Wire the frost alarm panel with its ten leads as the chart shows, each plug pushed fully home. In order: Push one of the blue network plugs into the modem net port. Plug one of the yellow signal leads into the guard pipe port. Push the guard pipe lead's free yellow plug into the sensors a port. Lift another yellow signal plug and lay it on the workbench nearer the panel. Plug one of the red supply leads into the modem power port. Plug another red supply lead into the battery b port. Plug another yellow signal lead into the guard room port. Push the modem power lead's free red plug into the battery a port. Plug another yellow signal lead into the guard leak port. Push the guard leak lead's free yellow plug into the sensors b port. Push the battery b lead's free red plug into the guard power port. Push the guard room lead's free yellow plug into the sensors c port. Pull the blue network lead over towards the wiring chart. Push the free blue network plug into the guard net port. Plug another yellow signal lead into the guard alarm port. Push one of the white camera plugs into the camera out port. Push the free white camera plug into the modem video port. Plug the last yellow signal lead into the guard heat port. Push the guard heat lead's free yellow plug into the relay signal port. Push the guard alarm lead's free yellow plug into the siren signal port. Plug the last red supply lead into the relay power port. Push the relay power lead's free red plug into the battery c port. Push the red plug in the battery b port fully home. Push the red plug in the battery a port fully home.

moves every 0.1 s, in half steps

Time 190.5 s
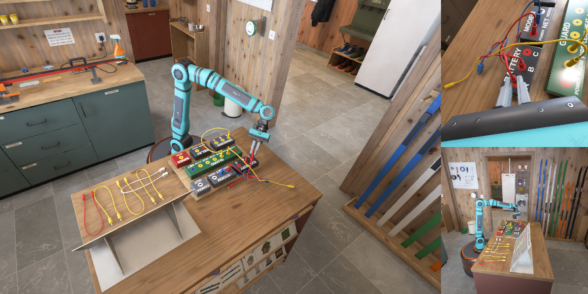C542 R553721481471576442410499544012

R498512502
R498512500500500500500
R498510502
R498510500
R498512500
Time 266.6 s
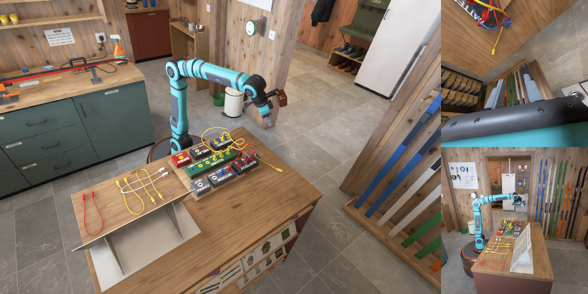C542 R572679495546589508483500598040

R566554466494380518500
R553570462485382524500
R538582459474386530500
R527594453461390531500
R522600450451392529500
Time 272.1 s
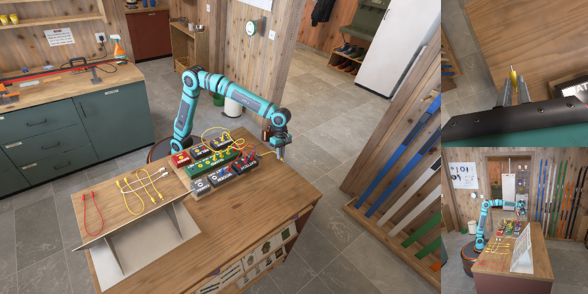C542 R590721477513596473410500457012

R477406554518526506500
R476412558518538506500
R474420561520552506500
R473428565521568504500
R474434569521580502500
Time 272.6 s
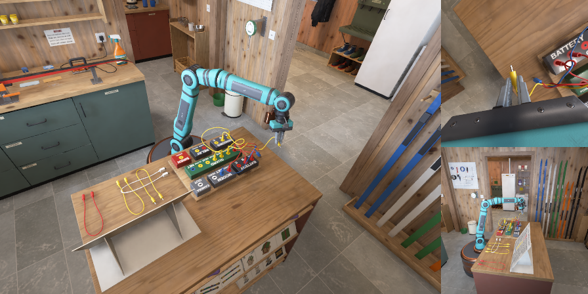C542 R586704488503599484401501484012

R472440571522588499500
R470446572524592497500
R462452569525592493500
R451458568526590488500
R437464562527586484500
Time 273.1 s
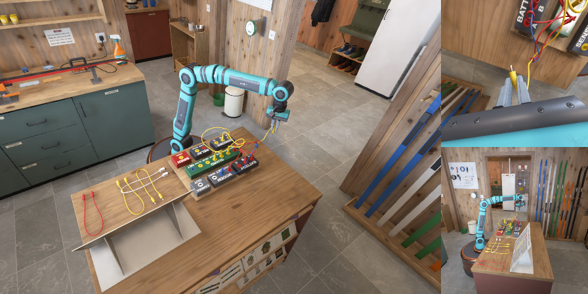C542 R579694502501600499411501545012

R425468559528582480500
R415474555527578474500
R409478552526574470500
R404482547524568466500
R402486539521560463500
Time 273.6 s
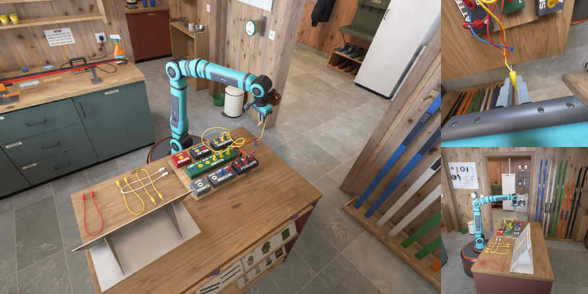C542 R563689513522597513448500586012

R402490531518548461500
R403492523516538460500
R403496514516526458500
R404498508513518456500
R405500504511512457500
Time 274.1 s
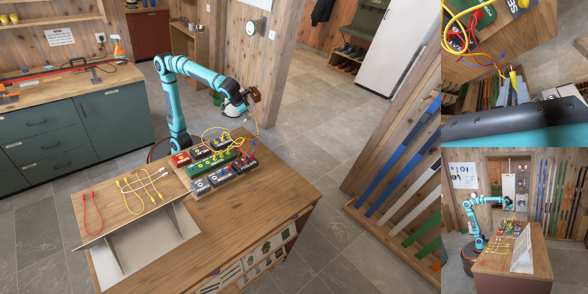C542 R543688517552584515473499596012

R405500504509510457500
R404502502509508457500
R406504501509508457500
R412510498508508460500
R420516497506506462500
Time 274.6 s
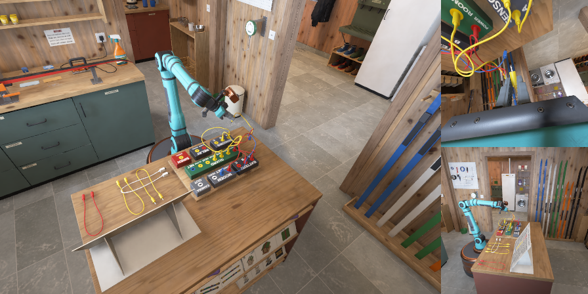C542 R526689517574565517478500598012

R425524493507504466500
R430530490506502468500
R436532489506502470500
R440534488504502472500
R448532488505502476500
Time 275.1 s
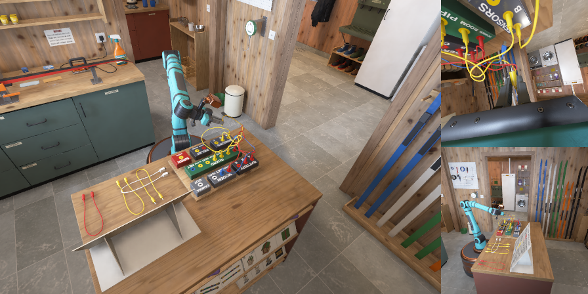C542 R510695515589542517481500598012

R457528491504500481500
R470520494503500487500
R481512496502500491500
R490506500
R494502501
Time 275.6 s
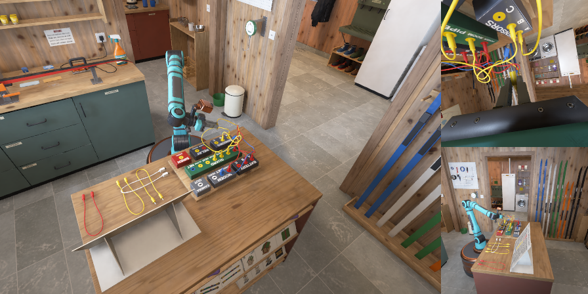C542 R504699513593533517482500598012

R496500503
hold
hold
hold
hold
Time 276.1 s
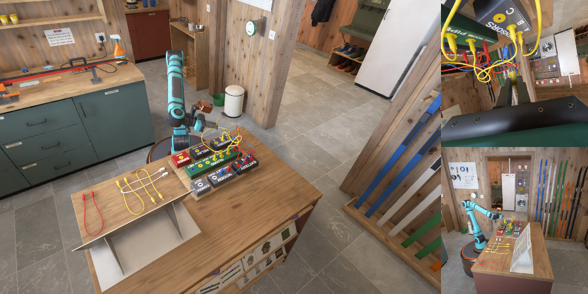C542 R503699513593532517482500598012

hold
hold
hold
hold
hold
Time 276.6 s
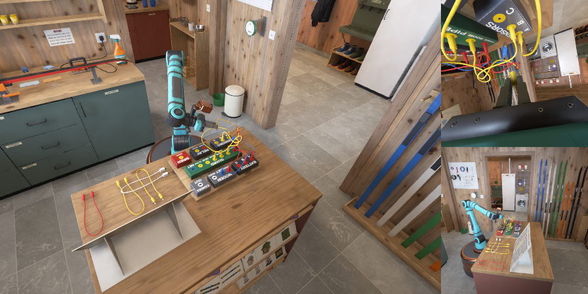C542 R503699513593532517482500598012

hold
hold
R498506500
R498514500
R498530502
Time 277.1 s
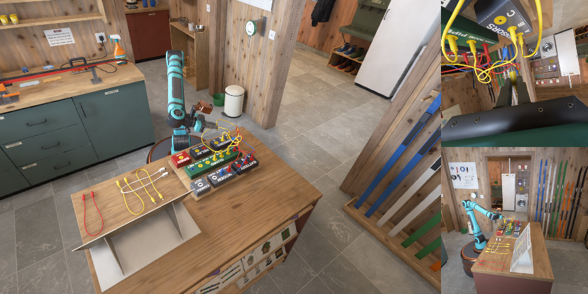C542 R503701513593532517482500598012

R500544502
R500556502
R500560502
R498560502
R498556502500500500500
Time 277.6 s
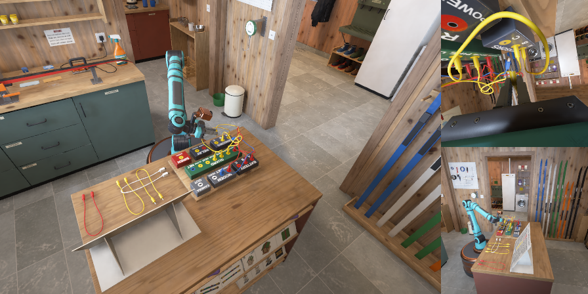C542 R503712513593532517482500598012

R498544502
R500530502
R500516502
R500508502
R498504502
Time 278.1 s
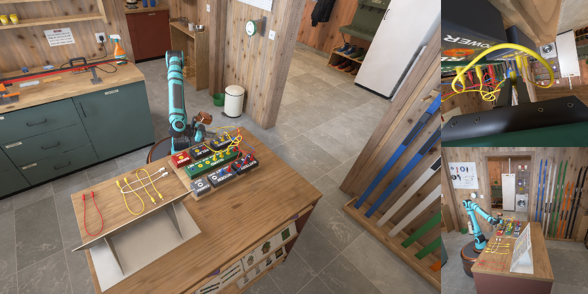C542 R503718513593532517482500598012

hold
hold
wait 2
R500502500
R500506500
R502510500500498500500
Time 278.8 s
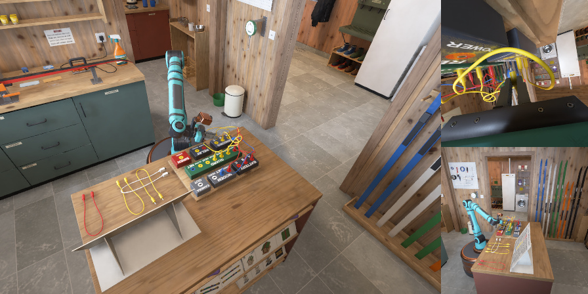C542 R503719513593532517482500598012

R500512500
R500514500
R498514500
R498512502
R498512502
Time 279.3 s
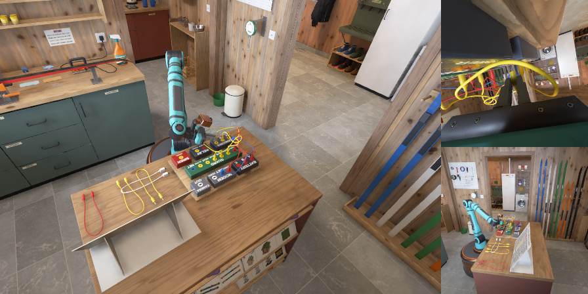C542 R503722513593532518481500598012

R500512502
R500514502
R500514502
R500516502
R500516502
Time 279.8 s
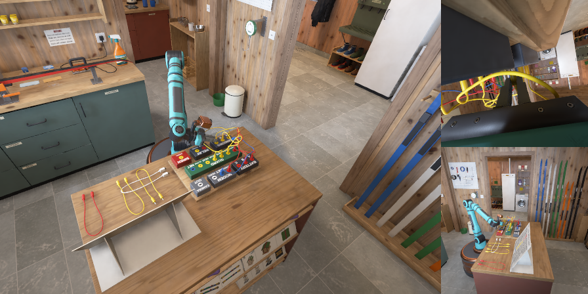C542 R503724513593532518481500598012

R500516502
R502518502
R502520502
R500518502
R500498502500500500500
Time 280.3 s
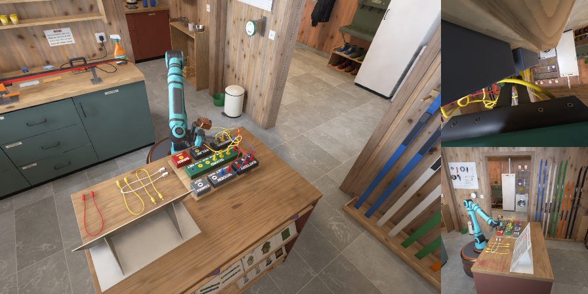C542 R503726513594530518481500598012

R500498502501500504500
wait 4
R500498502
hold
hold
hold
R500496502500500500512
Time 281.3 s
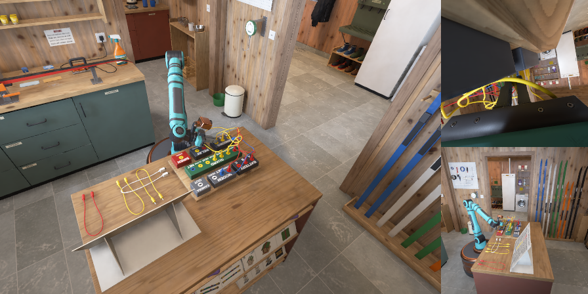C542 R503726513593532518481499598012

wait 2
R498498502
hold
R498500502
hold
R495496503
R488492501
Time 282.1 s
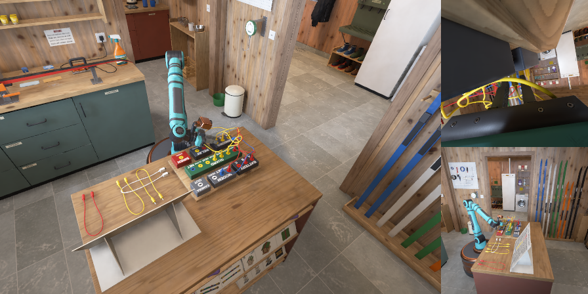C542 R503726513593532518481499598024

R478486501
R469480498
R459466498
R454452497
R459432498499498504500
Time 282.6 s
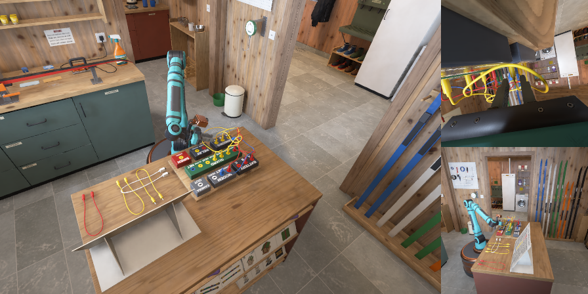C542 R497721512593532518481499598024

R467414499496494509500
R482394500494486522500
R494378501491476533500
R506366501485466546500
R516364497479458557500
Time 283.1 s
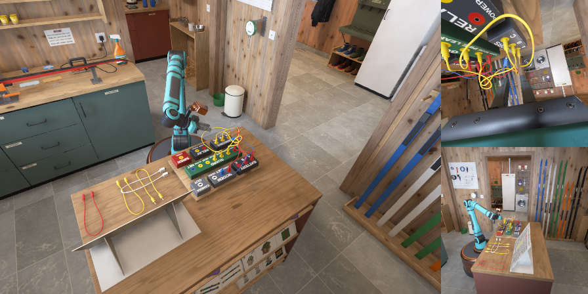C542 R493703512586544524473500596024

R530376486472458563500
R545392472469460564500
R566418453467466558500
R585442437468474554500
R603468419471482547500
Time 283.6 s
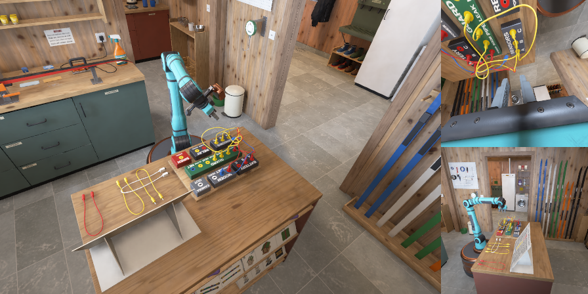C542 R503680505547583530446500584024

R617486408472490541500
R626498402473494536500
R630506399473496534500
R626512402471494537500
R620520409469492539500
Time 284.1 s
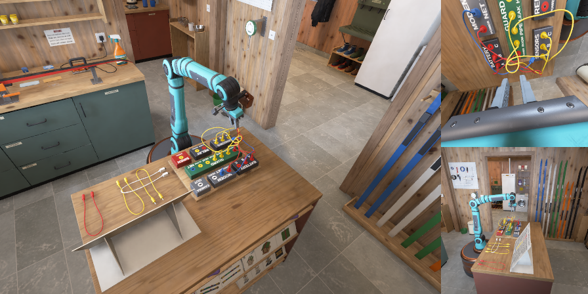C542 R528679485519597514441500581024

R603536425466488542500
R582554442464484542500
R557572461465480538500
R536584478468480533500
R519582492475484526500
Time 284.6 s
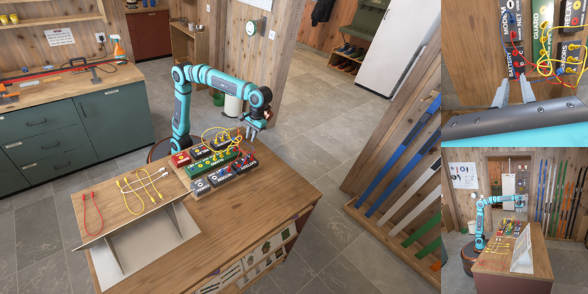C542 R545691473490599491433500574024

R508574498481488518500
R502554502
R498534502495496503500
R496518503
R496508503
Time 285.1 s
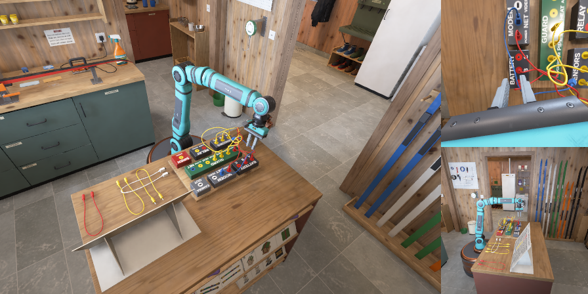C542 R546702473483597482429500570024

hold
hold
R498498500
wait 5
R496496501
hold
hold
R496504503
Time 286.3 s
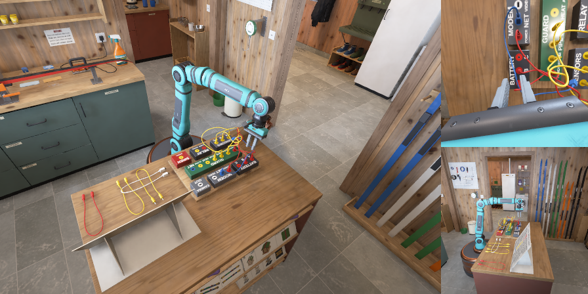C542 R546703473483597482428500570024

R498514502
R499532504
R499544504
R499550504
R498546502502500500500
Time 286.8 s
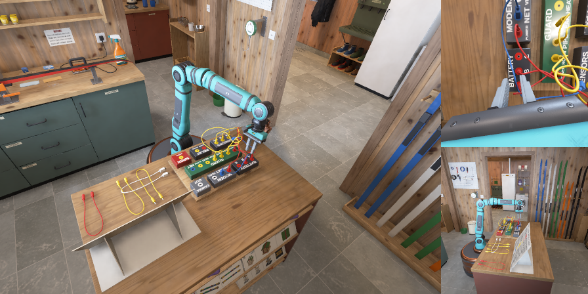C542 R546710473483597482429500570024

R498536502
R498526500
R498516502
hold
hold
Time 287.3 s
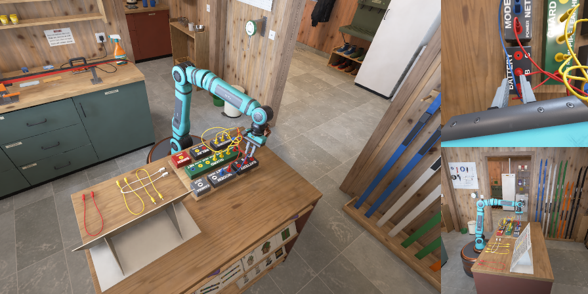C542 R546715473483597483429500570024

R498498500
R498498500500500500476
hold
hold
hold
hold
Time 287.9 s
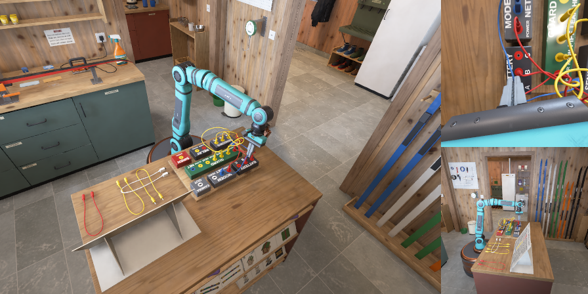C542 R546716473483597483429500570002

hold
R496496501
R496492501
R494486499
R494478499
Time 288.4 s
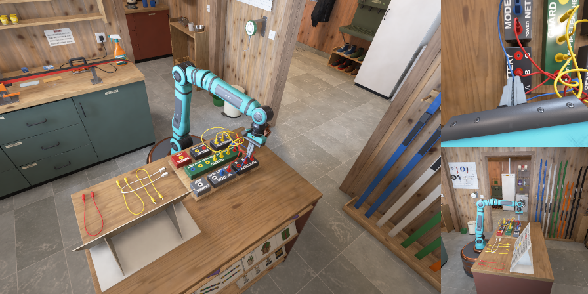C542 R546715473483597483429500570002

R491472498
R489468494
R484466491502500498500
R479466488503500495500
R474468485507500492500
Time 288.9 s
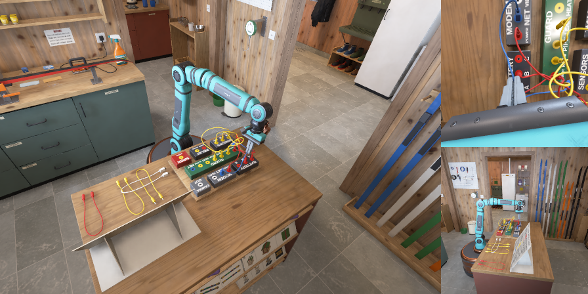C542 R544709471484597484429500570002

R470472484509500492500
R468474482510500490500
R468476482510500490500
R468474482508500490500
R468474482508500490500
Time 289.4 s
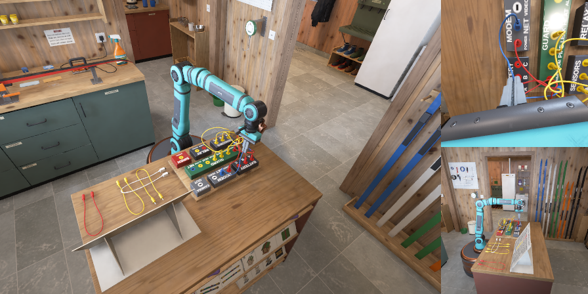C542 R539705468490599490428500570002

R467474480510500490500
R467474480510500490500
R469476480510500490500
R472478483509500492500
R475482487507500492500
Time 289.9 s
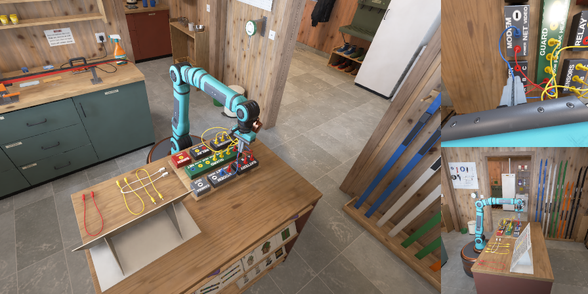C542 R533700464497600497428500570002

R482486492505500495500
R487490495
R491492498
hold
hold
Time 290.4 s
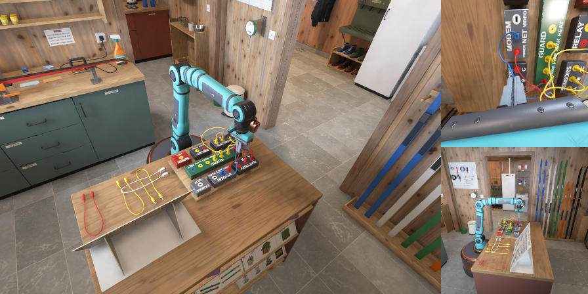C542 R530698462500600500428500570002

hold
hold
R496494499
R491490498
R489488494
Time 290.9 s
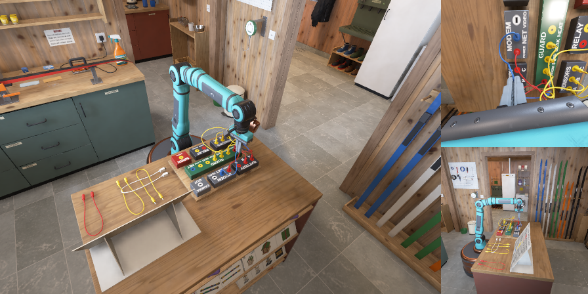C542 R530698462500600500428500570002

R487486495
R487488495
R487488495
R487488495
R489486494
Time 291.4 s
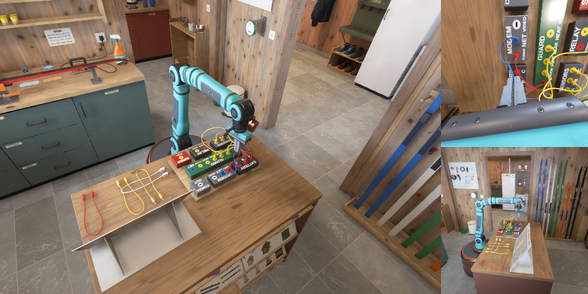C542 R528696460500600500428500570002

R489486494
R489488494
R487488495
R487488495
R487486495
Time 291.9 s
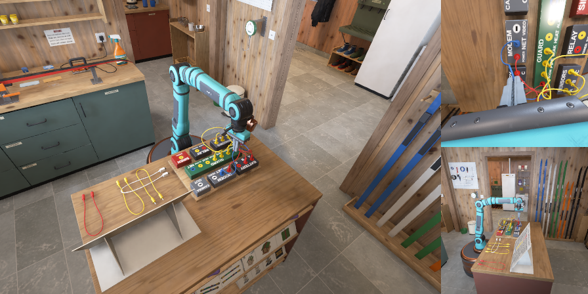C542 R526694459500600500428500570002

R489486494
R489486494
R489488494
R487488495
R487488495
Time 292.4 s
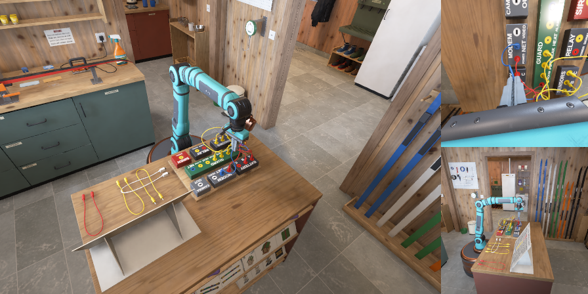C542 R524692457500600500428500570002

R487486495
R487486495
R487486495
R487488495
R489488494
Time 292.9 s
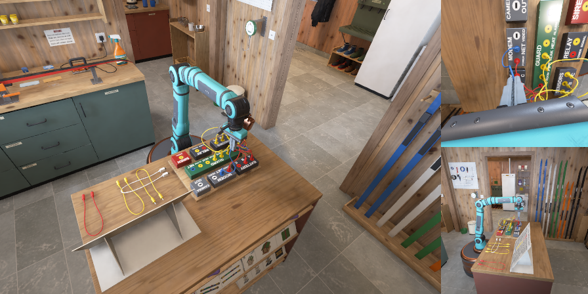C542 R522690456500600500428500570002

R489488494
R489486494
R487486495
R487486495
R487488495
